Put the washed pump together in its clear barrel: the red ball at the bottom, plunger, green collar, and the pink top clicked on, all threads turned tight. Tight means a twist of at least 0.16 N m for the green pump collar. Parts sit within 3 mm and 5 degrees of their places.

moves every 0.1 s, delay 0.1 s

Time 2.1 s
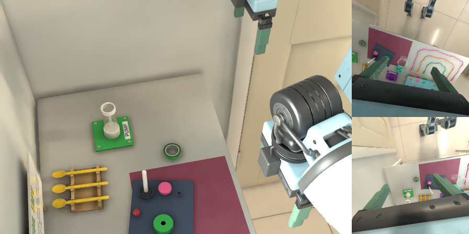C551 R538686450500600500529500404110e596647498 L544687353500600500530500405110e586652292

hold
B502499506
B508496521
B514493538
B518492546
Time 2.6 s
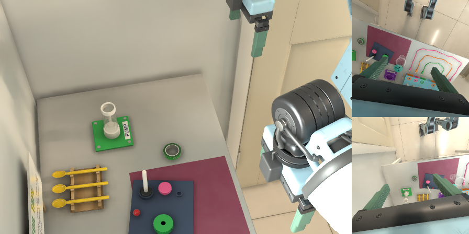C551 R531686444499600500534500406110e586647496 L543686348499600500536500407110e588652289

B516492542
B510495527
hold
hold
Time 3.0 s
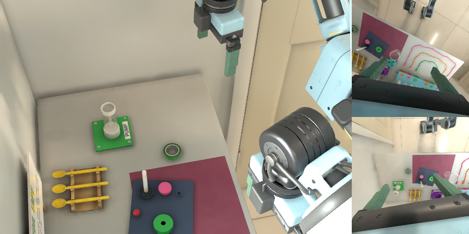C551 R520686434500600500542500409110e571647490 L540687339500600500544500410110e591652285

hold
hold
hold
hold
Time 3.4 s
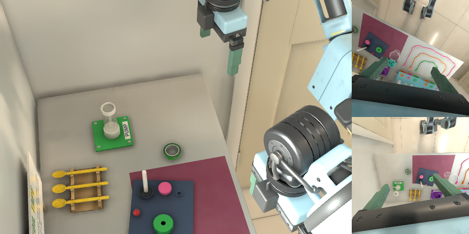C551 R521686435500600500542500409110e572647491 L540687340500600500543500410110e591652285

hold
R498503497500500500460
R493509493500500500460
R486516487500499500460
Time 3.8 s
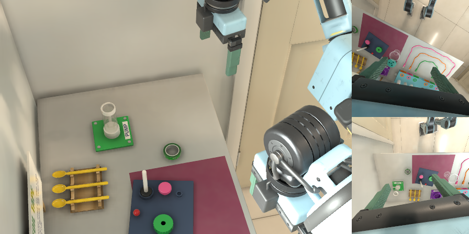C551 R520688434500600500542500409090e570647490 L541686340500600500543500410110e591652285

R481523482500499500460
R476530477500499500460
R473535473499499500470
R471536471499499500500
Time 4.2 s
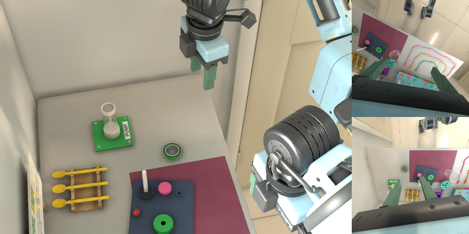C551 R510700424500600501544500410033e560645482 L541687340500600500543500410110e591652285

R471536471e465504475
R471536471499499500500e463510476
R470536472499499500500e462515477
R470537472499499501500e464517475
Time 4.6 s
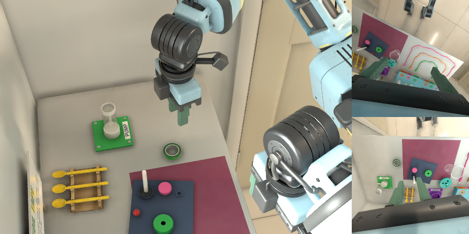C551 R498716412501600501545500411032e545648471 L541686340500600500543500410110e591652285

R470537471499499501500e465520474
R472538472e466525475
R473539473499499500500e467531478
R475542476e469535480
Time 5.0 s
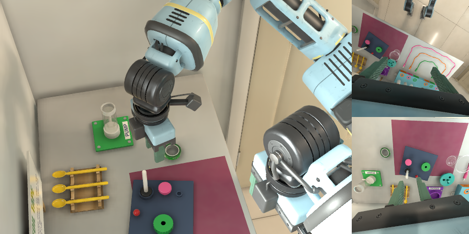C551 R486732400501600500547500412032e530658459 L541687340500600500543500410110e591652285

R476544479500499501500e473537481
R480547482500499501500e478534481
R484548485e481535483
R489544490e486532490
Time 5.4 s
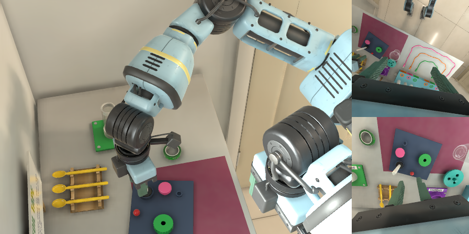C551 R477752391501600501548500412032e520674451 L540687340500600500543500410110e591652285

R493539494
R497528497
R499517499
R500507500499500500500
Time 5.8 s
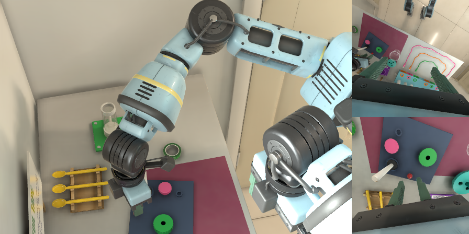C551 R476765390500600501548501412032e517681448 L540687340500600500543500410110e591652285

hold
hold
R500500500
R500501500
R500504501
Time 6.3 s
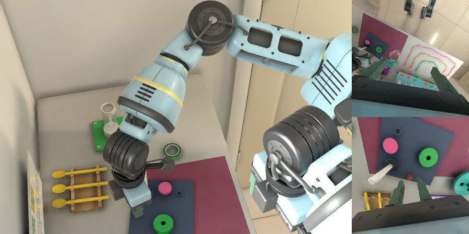C551 R476766390500600500548500412032e517682448 L541687340500600500543500410110e591652285

R500508501
R501514501
R501517501
R501515501
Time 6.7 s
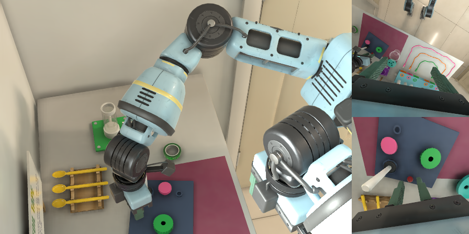C551 R476771390500600500548500412032e516684447 L541687340500600500543500410110e591652285

R501510501
R500506500
R500502500
hold
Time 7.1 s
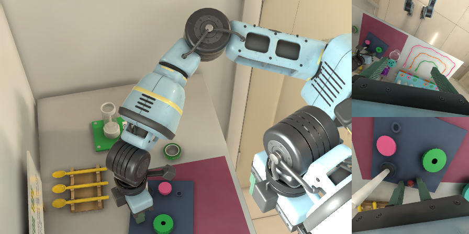C551 R476774390500600500548500412032e516685447 L541687340500600500543500410110e591652285

R500499500500500500476
hold
hold
hold
hold
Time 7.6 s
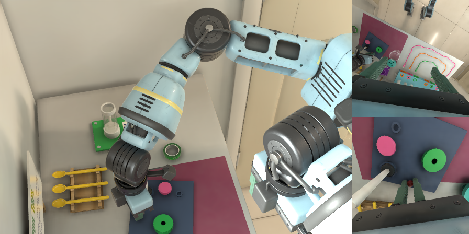C551 R476774390500600500548500412014e516685447 L541687340500600500543500410110e591652285

hold
R500494500500500501493
R500487501
R499475503500500500500
R498464505
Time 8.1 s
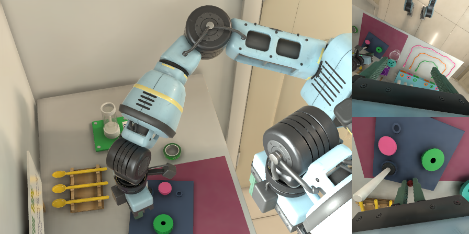C551 R476770391500600500548500412014e517682449 L540687340500600500543500410110e591652285

R496455512
R494453521
R490458532
R486466540
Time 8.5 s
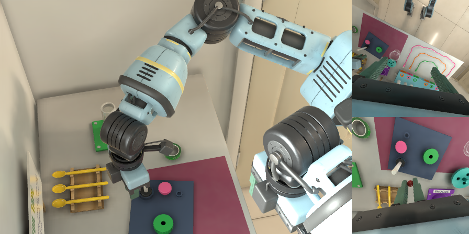C551 R474751397500600499548500412014e521675457 L541687340500600500543500410110e591652285

R484477547
R483486551
R482493553
R482496553
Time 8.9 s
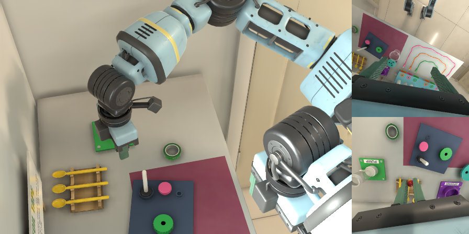C551 R467742418500600499548499412014e526675468 L541687340500600500543500410110e591652285

R482498553
R482499552501500501500e506512516
R484500547e504509511
R487501540e502508507
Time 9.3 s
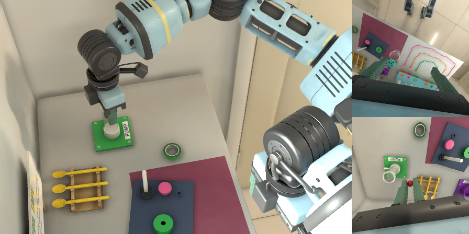C551 R459741440500600500548500412014e528679474 L541687340500600500543500410110e591652285

R490500527e501504503
R494502517
R497501507
hold
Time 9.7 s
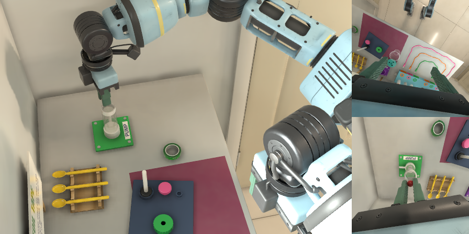C551 R455741451500600500548500412014e528680475 L541686340500600500543500410110e591652285

R500500500
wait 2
R501503499
R503507498
R504511498
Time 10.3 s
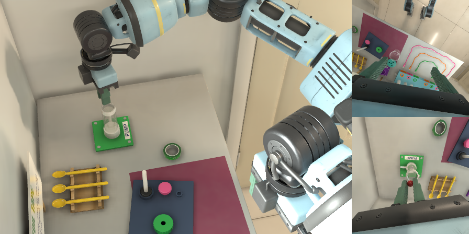C551 R456742451500600500548500412014e529681476 L541687340500600500543500410110e591652285

R504511498
R503510498
R501508499501500501516
R500505500
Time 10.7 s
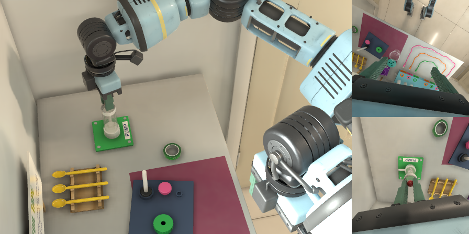C551 R457747450500600501548501412014e529682477 L541687340500600500543500410110e591652285

R500501500500500500500
R500500500
hold
hold
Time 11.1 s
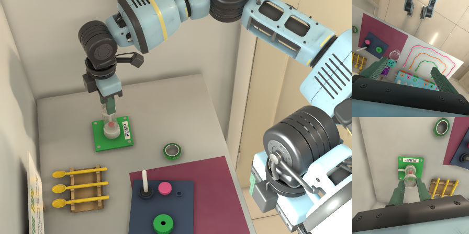C551 R457748450499600501548501412030e529682477 L541687340500600500543500410110e591652285

hold
hold
R500495499
R502491496
